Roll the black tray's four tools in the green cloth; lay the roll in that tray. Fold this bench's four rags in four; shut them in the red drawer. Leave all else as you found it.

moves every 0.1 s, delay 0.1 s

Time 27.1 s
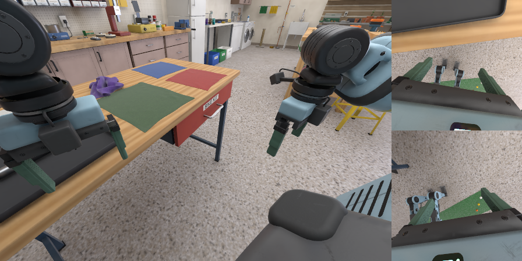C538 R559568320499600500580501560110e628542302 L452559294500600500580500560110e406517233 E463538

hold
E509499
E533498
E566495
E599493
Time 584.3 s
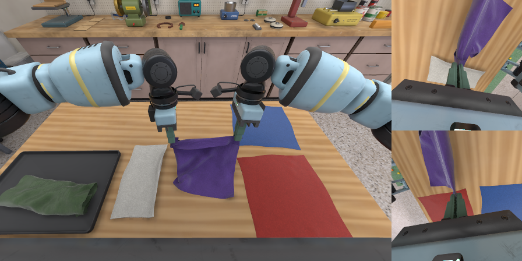C548 R532590320494598483500517598003e604547293 L482590320502599489518489402003e409537298 E500549

R500476491504500501500 L499476491508483503500
R500479493504500501500e505487497 L499480494505483502500e498481496
R500482496504500501500e505488497 L499482496503483501500
R500485499 L499485499501484500500
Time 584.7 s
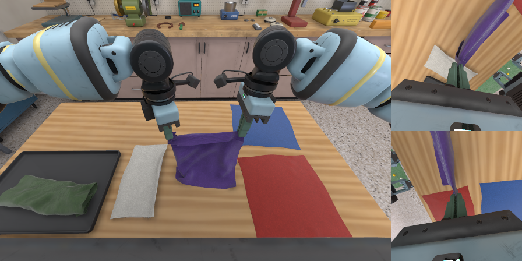C548 R532581317492599490500510599003e606542292 L482581317500600500543500410003e408529296 E500549

R500488500502500501500 L499488500500485500500
R499488500 L499488500500485500500
R500488500502501500500 L500488500500485500500
R500488500502500500500 L499488500499485500500
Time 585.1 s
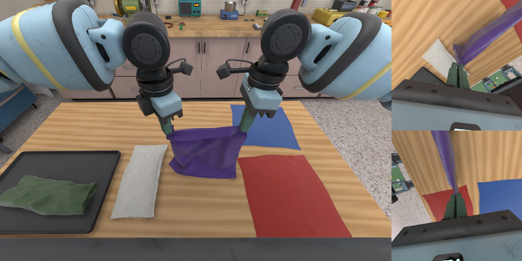C548 R532575316491599492500508600003e606540291 L481575317500600500562500422003e408526296 E500549

R500489500502500500500 L499489500499485499500
R500490500502500500500 L499489500500484499500
R500490500502500500500 L499490500500484499500
R500490500502500500500 L498491500500484499500
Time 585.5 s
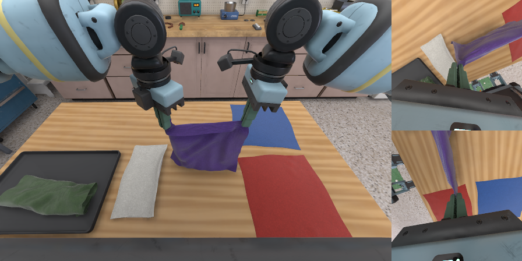C548 R532570316491600496500504600003e606537291 L481570317501600500579499438003e407523295 E500549

R500491500502500501500 L498491500500484499500e499491497
R500492500 L499492500500485499500e498490496
R501492500501500500500 L499493500499484499500
R500492500 L498493500499484499500
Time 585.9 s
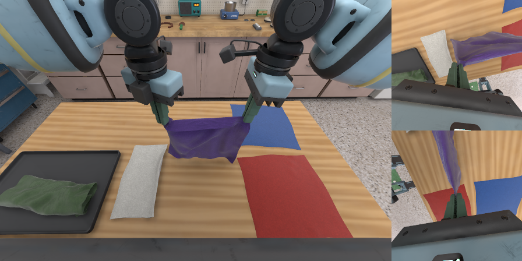C548 R532567316490600498500502600003e606535291 L480566317503600500591498459003e406520293 E500549

R499496500501500500500 L498495500499484500500
R500494501 L498494501500484500500
R501495500 L499495500500484499500
R500496500 L498497500499485499500
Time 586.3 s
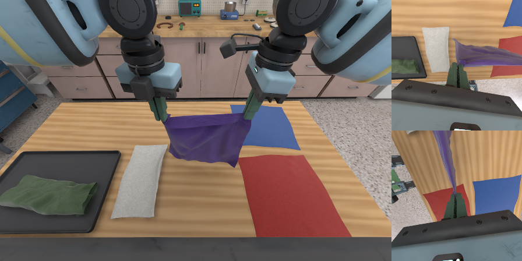C548 R532564317490600500500500600003e606534291 L480564317504600500598496482003e405519293 E500549

R500497500501501501500 L498497500499485499500
R500498500 L498497500499484500500
R501498500500500500500 L499498500499484500500
L499499500499484500500e497494496
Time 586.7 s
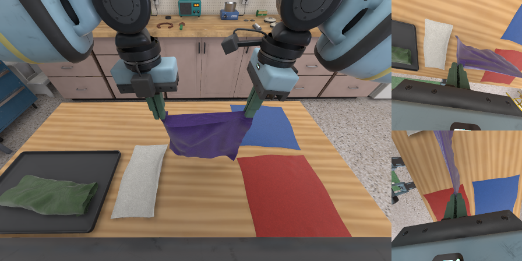C548 R532563317489599500501500600003e606534291 L479563317505600500600495505003e404518292 E500549

R500498500 L498499500499484499500
R500498500500500501500 L498498500499483499500
R501497500 L498498500499482500500
L498499500499481500500
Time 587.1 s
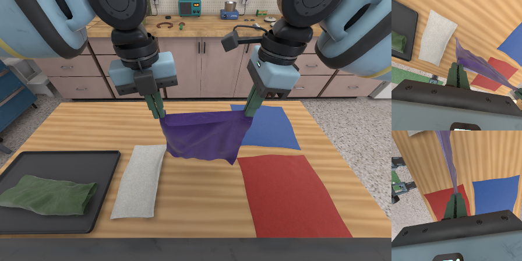C548 R532562316488599500501500600003e607534291 L479561317507600500595494530003e404515291 E500549

R501499500500500500500 L497499500499481500500
L497499500498482500500
R501498500500500500500 L497499500498482500500
R501498501500500501500 L497499501499482500500
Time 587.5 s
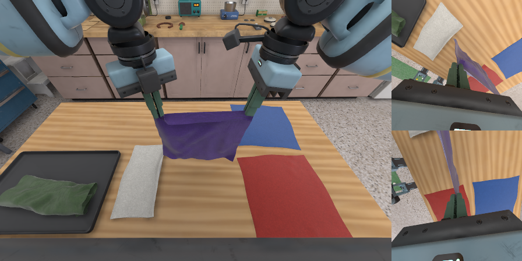C548 R532561316488599500501500600003e607534291 L478561317508600499583494555003e403514290 E500549

L497499500499482500500e497494496
R502499500 L498500500499483500500
R502499500500500500500 L498500500498483500500
L497500500498484500500
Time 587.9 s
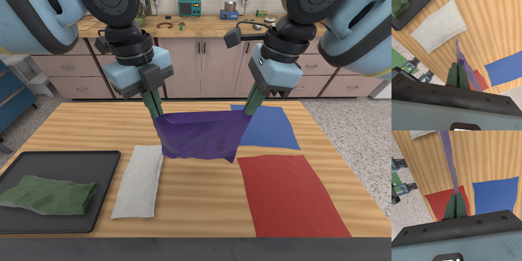C548 R532561317486599500500500600003e607534291 L478561317509600500566494575003e402513289 E500549

R501500500500500500500 L497499500499485500500
R501499500 L497500500499486500500
R501499500500500500500 L497500500499486500500
L498500500499487501500
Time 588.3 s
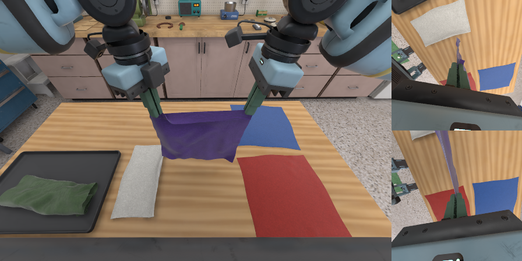C548 R532561316485599500500500600003e607534290 L477561317510599500548495588003e401512288 E500549

R502500500 L498500500499489501500
R502500500500500500500 L498500500499491500500
L498500500499492500500e498496497
L498500500499493501500
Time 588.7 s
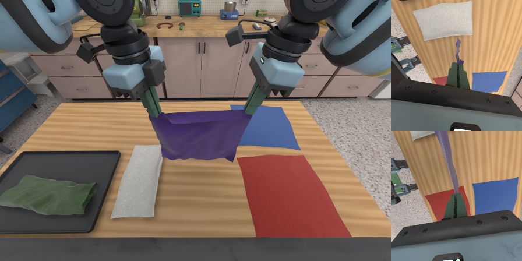C548 R532561316484599500500500600003e608534290 L477560317511599500533497594003e400511287 E500549

L498500500499495501500
hold
hold
hold
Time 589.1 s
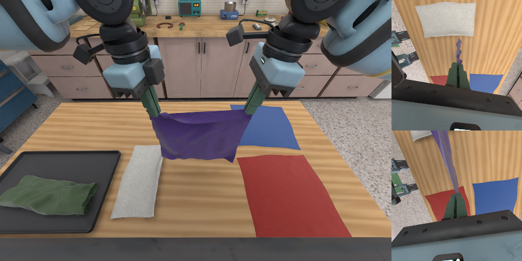C548 R532561316485599500500500600003e608534290 L477560317511599499527498596003e400511287 E500549

hold
hold
hold
hold
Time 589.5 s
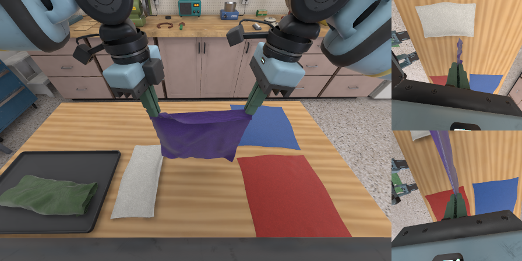C548 R532561316485599500500500600003e608534290 L477560317510599499527498596003e400511287 E500549

hold
hold
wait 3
R501500493499500499500 L499501493500501500500
R501500486498500499500 L500501486499503500500
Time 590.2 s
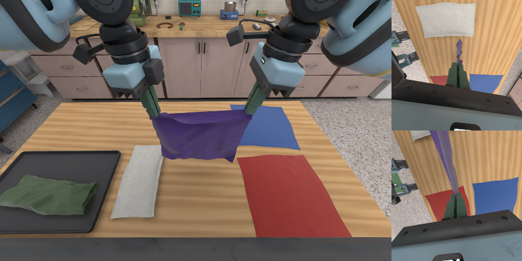C548 R532561316485599500500500600003e608534290 L477560316511599499527498596003e400511287 E500549

R501500479498500498500e504496497 L500501479498504501500
R501501474497500498500e505494496 L500502473497505501500
R501500470496500498500e504496497 L501502470497506500500
R501501469496500498500 L501502469497507500500
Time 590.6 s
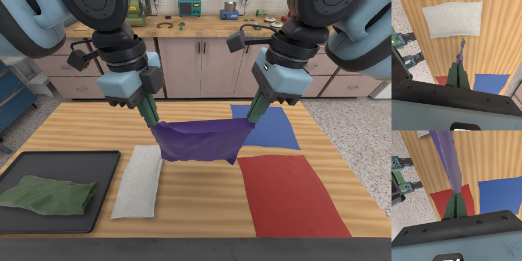C548 R532561307487599496500504600003e610533289 L477561307510599496533501595003e398511285 E500549

R501501469496500497500 L500502469496507500500
R501501470496499497500 L500502470496507500500e498497497
R500501471496499498500 L501502471497508500500
R500501472496500498500 L501502471497508500500
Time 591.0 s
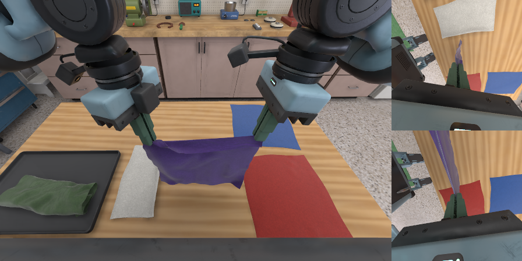C548 R532561292490599490500510600003e610532288 L478562293510599490543505590003e397510284 E500549

R501502471495500498500 L500503470497509501500
R501502470496499498500 L500503470497510501500
R501503471496499498500 L500503471497510501500
R500503473496500498500 L500503473496509501500
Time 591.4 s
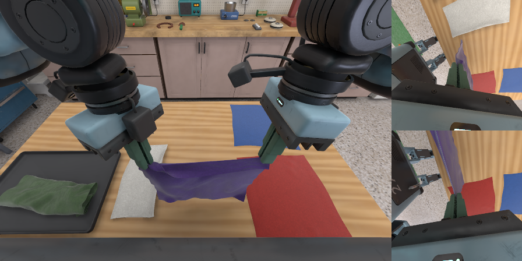C548 R533562281493599485500515599003e610531288 L478563282507599485553509584003e397510285 E500549

R500503477497500499500 L500504477497508500500
R500504482498500499500 L500505482498507500500
R500505490498500499500 L500506490498504500500
R500508497 L500508498e501501501
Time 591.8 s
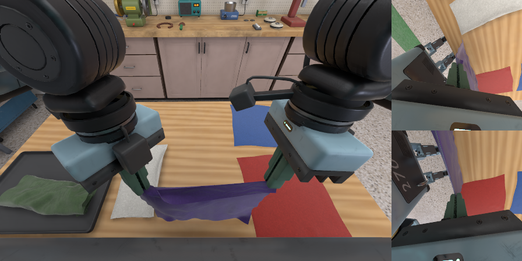C548 R533564272495598481501519598003e610532288 L478565272505598481563512577003e398511286 E500549

R500512505 L500511505
R501515511 L500514510
R501516514499500500500 L500516514
R501515515e501509500 L500515516499499501500
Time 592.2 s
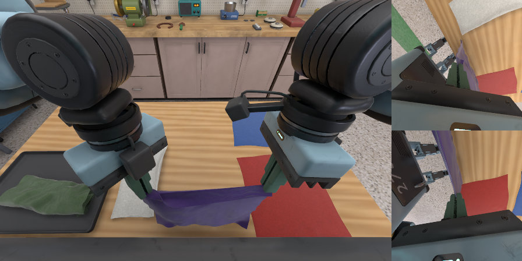C548 R533569275495598480500520598003e611536289 L478570275505598480563512577003e398514287 E500549

R501515517498500500500e500509500 L500515517497496501500
R501515519496500500500e501510500 L499515517496494502500
R501515520496500500500 L499514519496493502500
R501515520496500499500 L500515520496493502500
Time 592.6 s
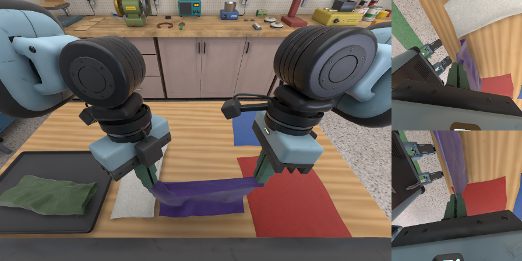C548 R533575282495597476500524597003e611540289 L478577283505597476557517580003e399519289 E500549

R500515519496499499500 L500514520496494502500
R500515519496500500500 L499514519496494502500
R501515519497500500500 L500514519496495502500
R501514519498500500500 L500514518497495502500
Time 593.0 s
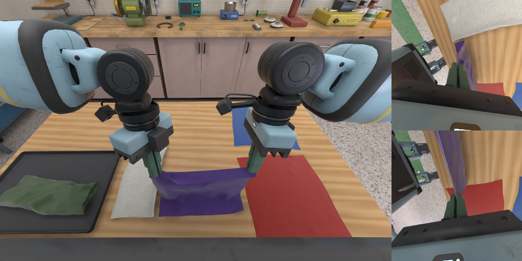C548 R533582291495595470500530595003e609545290 L478583291505595470549524584003e401524292 E500549

R501514519497500500500 L500514519497495502500
R501514519497500500500 L500514519497496502500
R501515520497500499500 L500514519497496502500
R501514519498500499500 L499514519498496502500
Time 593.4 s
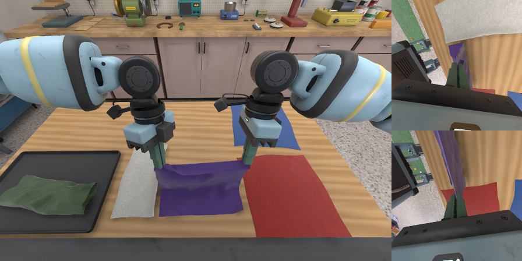C548 R533588299495594466500534594003e607549291 L478589299504594465543530585003e404528294 E500549

R500514519498499500500 L499514519498496502500e508507505
R501515519498499500500 L500515518497496502500e509506505
R501515518497500500500 L500514519497496502500
R501515518497500500500 L500514519498496502500
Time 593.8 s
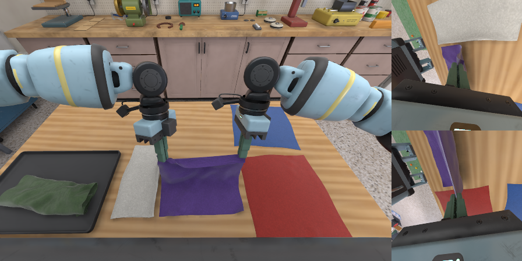C548 R533595309495592461500539592003e603552293 L478596308504592461536535587003e408531297 E500549

R501515518497500500500 L500515518497495502500
R501516519497500500500 L499516519497495502500
R500517519497500500500 L499517519497495503500
R500517519497500499500 L500517519497495503500
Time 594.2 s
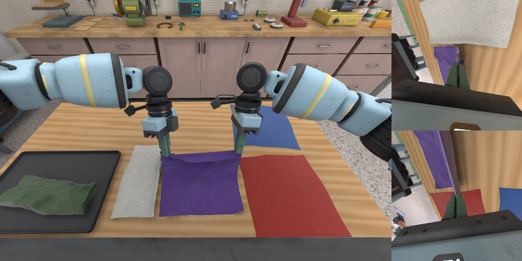C548 R533601316495590457500543590003e598556295 L478602315505591458529539587003e412537299 E500549

R501516518497500499500 L500517518496495503500
R501516518497500500500 L500516518497495503500
R501516517498500500500e486503505 L500515517498496502500
R501515516499500500500e486502505 L500515516498498502500
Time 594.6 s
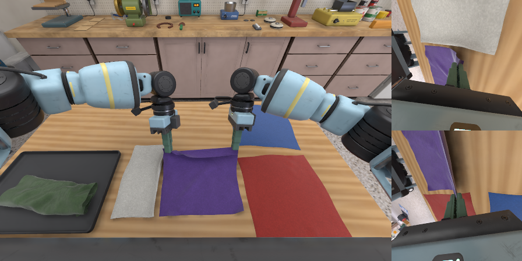C548 R533608323495588453500547588003e592558297 L478609323505588453521545587003e419542301 E500549

R500514516e486503504 L499514516
R501514516e485504505 L499514516500499501500
R501513515500500499500 L500513515
R500513515 L500513515
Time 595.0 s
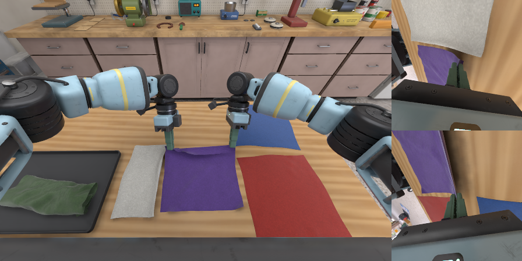C548 R533614330495588452500548588003e586560299 L478615330504588452519547587003e425547302 E500549

R500512514 L499511514
R501511512 L499511513
R501509510 L499509510
R501506507 L500506507
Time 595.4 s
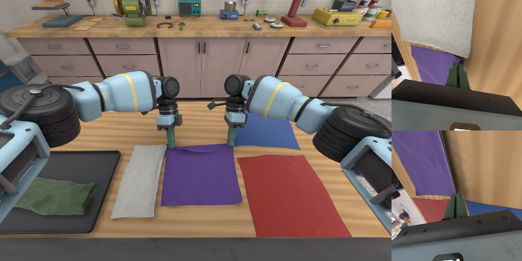C548 R533619336495588452500548588003e579561300 L478620335505588452519547587003e431551303 E500549

R500503504
hold
hold
hold
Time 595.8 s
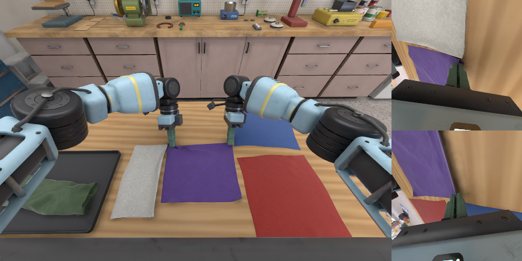C548 R533621338495588452500548588003e578562300 L478621337504588452519546587003e432552303 E500549

hold
R500500500 L501500501
R499500500501499501500 L502500501501500500500
R499501500 L502500500
R499501500502500500511 L502500500502500500511
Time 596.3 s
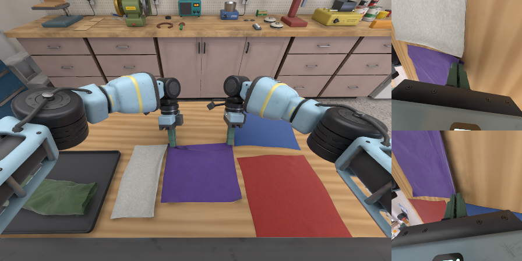C548 R533621338495588453499547588003e579562300 L479621337504588453518545587003e433552303 E500549

R499500503503500500500 L502500503503500500500
R499498507503500500517 L501499507503500500515
R499498510506500500500 L501499509506500500500
R500500511509500500500 L500500511509500500500e494490500
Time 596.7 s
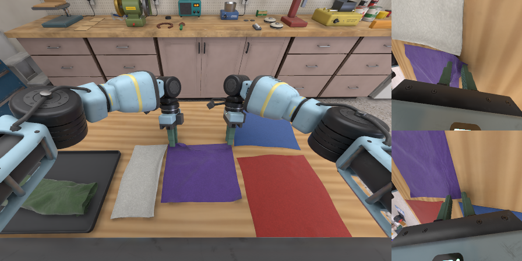C548 R533620341495592460499540592023e579561300 L479621340504591460518539590023e432551303 E500549

R501499516513500500500 L500499516512500500500e492487499
R500498519515500500500 L501498519515500499500
R500496518514501500500 L500497518515501499500
R500492516513501500503 L499492516514503499503
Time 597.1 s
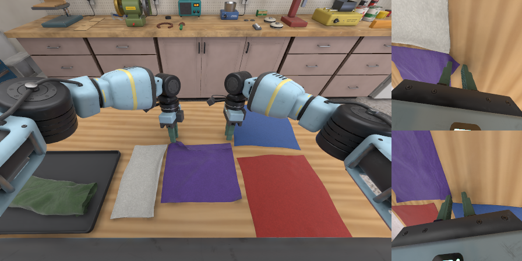C548 R533619347495597477499523597023e583559299 L479620346505597477519522596023e428546303 E500549

R500485511511500500500 L500485510511508499500
R501480507509500500500e511485500 L500479507509513498500
R500481503506500500500 L501481503506516497500
R500487501503500500500 L500487501504516498500
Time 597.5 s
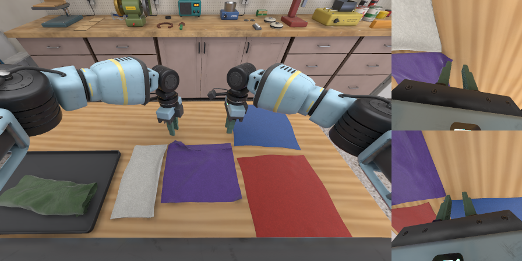C548 R533612351495599490500510600026e588554299 L479612350505599490536508593026e424540302 E500549

R499493499502500500500 L500492499503516499500
R500495499502500500503 L499492499503516499503
R500495497502500500500 L499493497502516499500e495493498
R500495496502500500500 L499493496502515499500e494494498
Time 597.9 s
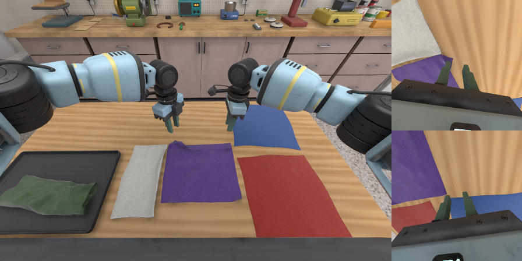C548 R533610350495600493500507600029e590553298 L479609349505600493557503582029e422538302 E500549

R500495496 L500494496503515499500e494494498
R500496495501500500503 L499495495503516499503
R500495494502500500500 L499494495502516499500
R500496493 L499495493502516499500
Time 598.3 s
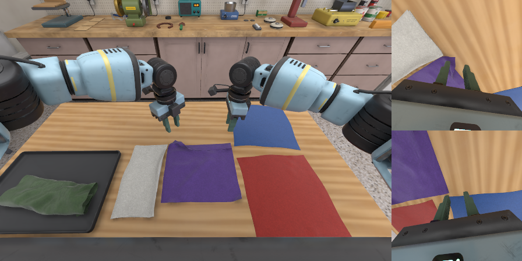C548 R533608348495600496500504600032e593552298 L479607347505600496575499567032e419536301 E500549

R500496492501500500500 L499495492502517499500
R499496492501500500500 L499495492502517499503
R499497492501501500500 L499496492501516500500
R500497491501500500504 L499496492502516500500
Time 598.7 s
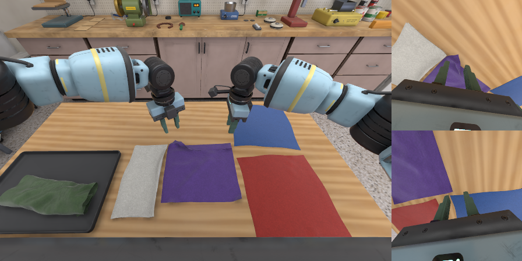C548 R532606344495600497500503600032e595551297 L478605344505600498589497546035e415535300 E500549

R500498491501500500500 L498497491502516499500e493495498
R500497491501500500500 L498497491501517499500
R499498491 L499497491501516500500
R499498491501500500500 L499497491502516500503
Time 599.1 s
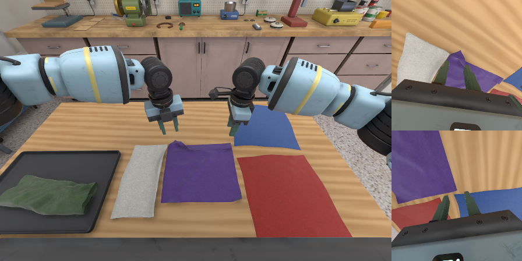C548 R532605339495600499500501600036e598551295 L478603339505600499598495520035e412533299 E500549

R500499490 L499498490501516500500
R500498490 L499498491501517500500
R499499491500500500503 L499498491501516500500
R499499491 L499499491501516500500
